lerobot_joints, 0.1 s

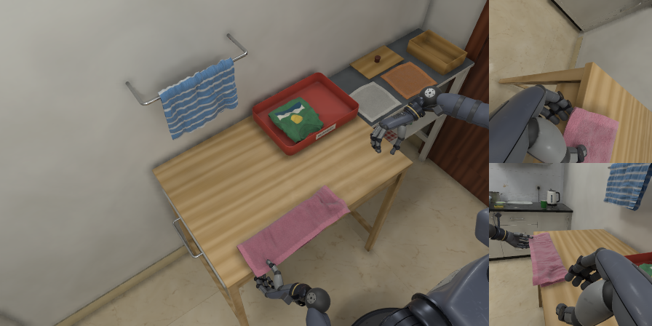R joints 85 51 -92 71 -29 69 133, 558 -201 993, -37 48 -79, 51 82 26, 35, tips 15 22 124, 21 72 125, 4 72 125, -13 72 122, -28 74 110. L joints -15 41 -18 123 158 65 16, 478 344 825, 99 -7 -12, 3 -71 71, 47, tips 15 -16 124, 21 -78 125, 4 -78 125, -13 -78 122, -28 -80 110. Torso joints 668. Base. Camera 49 549 2099, 53 -24 -81, -50 -86 -8
{"right_j1.pos": 84.9, "right_j2.pos": 51.3, "right_j3.pos": -91.8, "right_j4.pos": 70.8, "right_j5.pos": -29.2, "right_j6.pos": 69.0, "right_j7.pos": 133.0, "right_grip.pos": 36, "right_thumb_x.pos": 14.6, "right_thumb_y.pos": 21.9, "right_thumb_z.pos": 124.2, "right_index_x.pos": 21.0, "right_index_y.pos": 71.9, "right_index_z.pos": 125.2, "right_middle_x.pos": 3.9, "right_middle_y.pos": 71.8, "right_middle_z.pos": 125.2, "right_ring_x.pos": -12.5, "right_ring_y.pos": 72.4, "right_ring_z.pos": 121.7, "right_little_x.pos": -27.6, "right_little_y.pos": 74.0, "right_little_z.pos": 109.6, "left_j1.pos": -15.2, "left_j2.pos": 40.7, "left_j3.pos": -17.5, "left_j4.pos": 123.4, "left_j5.pos": 157.7, "left_j6.pos": 65.0, "left_j7.pos": 15.9, "left_grip.pos": 49, "left_thumb_x.pos": 14.7, "left_thumb_y.pos": -15.9, "left_thumb_z.pos": 124.4, "left_index_x.pos": 21.2, "left_index_y.pos": -77.8, "left_index_z.pos": 125.4, "left_middle_x.pos": 3.9, "left_middle_y.pos": -77.7, "left_middle_z.pos": 125.3, "left_ring_x.pos": -12.9, "left_ring_y.pos": -78.2, "left_ring_z.pos": 121.8, "left_little_x.pos": -27.5, "left_little_y.pos": -80.1, "left_little_z.pos": 109.5, "t1.pos": 667.7, "forward.pos": 0.0, "left.pos": 0.0, "turn_left.pos": 0.0}

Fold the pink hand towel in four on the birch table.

{"right_j1.pos": 84.9, "right_j2.pos": 51.3, "right_j3.pos": -91.8, "right_j4.pos": 70.9, "right_j5.pos": -29.2, "right_j6.pos": 69.0, "right_j7.pos": 133.0, "right_grip.pos": 37, "right_thumb_x.pos": 14.8, "right_thumb_y.pos": 22.4, "right_thumb_z.pos": 124.2, "right_index_x.pos": 20.9, "right_index_y.pos": 72.0, "right_index_z.pos": 125.2, "right_middle_x.pos": 4.0, "right_middle_y.pos": 71.9, "right_middle_z.pos": 125.1, "right_ring_x.pos": -12.5, "right_ring_y.pos": 72.5, "right_ring_z.pos": 121.7, "right_little_x.pos": -27.6, "right_little_y.pos": 74.2, "right_little_z.pos": 109.6, "left_j1.pos": -14.9, "left_j2.pos": 40.7, "left_j3.pos": -17.5, "left_j4.pos": 123.4, "left_j5.pos": 158.0, "left_j6.pos": 65.1, "left_j7.pos": 15.7, "left_grip.pos": 41, "left_thumb_x.pos": 14.8, "left_thumb_y.pos": -21.7, "left_thumb_z.pos": 124.3, "left_index_x.pos": 21.2, "left_index_y.pos": -74.3, "left_index_z.pos": 125.4, "left_middle_x.pos": 3.9, "left_middle_y.pos": -74.8, "left_middle_z.pos": 125.3, "left_ring_x.pos": -12.9, "left_ring_y.pos": -74.7, "left_ring_z.pos": 121.7, "left_little_x.pos": -27.5, "left_little_y.pos": -77.3, "left_little_z.pos": 109.5, "t1.pos": 667.7, "forward.pos": -0.1, "left.pos": 0.0, "turn_left.pos": 0.0}
